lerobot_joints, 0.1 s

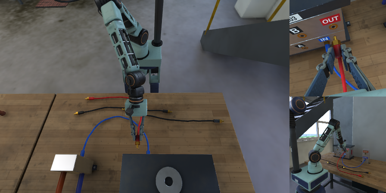R joints 34 32 48 105 -67 25 56, 675 27 181, 62 1 -78, 2 -100 0, 19. Torso joints 427. Base. Camera 873 88 865, -53 -4 -85, -3 100 -3
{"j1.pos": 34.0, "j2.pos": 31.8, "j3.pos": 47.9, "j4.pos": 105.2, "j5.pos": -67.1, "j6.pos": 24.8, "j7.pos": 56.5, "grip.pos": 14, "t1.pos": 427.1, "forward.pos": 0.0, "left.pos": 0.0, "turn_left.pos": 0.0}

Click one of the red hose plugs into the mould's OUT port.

{"j1.pos": 31.9, "j2.pos": 33.7, "j3.pos": 46.2, "j4.pos": 103.3, "j5.pos": -68.9, "j6.pos": 24.7, "j7.pos": 57.4, "grip.pos": 0, "t1.pos": 427.1, "forward.pos": 0.1, "left.pos": 0.0, "turn_left.pos": 0.0}
